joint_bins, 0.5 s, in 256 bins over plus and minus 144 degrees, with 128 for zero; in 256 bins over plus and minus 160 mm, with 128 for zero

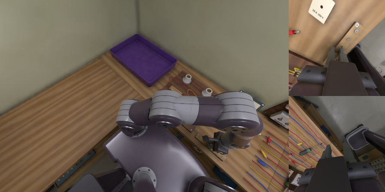R joints 69 19 11 110 0 40 47, 187 -530 172, 0 0 -100, -90 43 0, 40. L joints -55 46 16 89 0 29 -10, 311 -164 19, 0 0 -100, -90 -43 0, 16. Torso joints 700. Base. Camera -13 43 743, 34 34 -88, 71 -70 0

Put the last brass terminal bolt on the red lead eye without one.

128 128 128 128 128 128 128 108 128 128 128 128 128 128 128 17 128 128 128 128
